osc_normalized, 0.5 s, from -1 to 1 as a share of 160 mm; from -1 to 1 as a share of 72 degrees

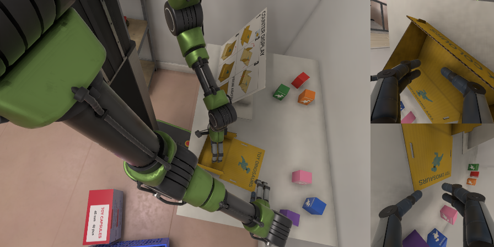R 505 -127 58, 0 74 -67, 0 67 74, 39, tips 0 -29 146, 12 27 147, -12 27 147. L 316 -45 31, 24 -55 -80, -33 73 -60, 39, tips 0 26 144, 12 -30 147, -12 -30 147. Base. Camera 255 -287 844, -12 37 -92, 94 35 2

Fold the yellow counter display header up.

[-0.003, 0.002, 0.000, 0.000, 0.000, 0.000, 0.39, 0.000, 0.000, 0.000, 0.000, 0.000, 0.000, 0.000, 0.000, 0.000, 0.000, 0.000, 0.000, 0.000, 0.000, 0.000, 0.07, 0.000, 0.054, 0.001, 0.000, 0.000, 0.000, 0.000, 0.000, 0.000, 0.000, 0.000, 0.000]
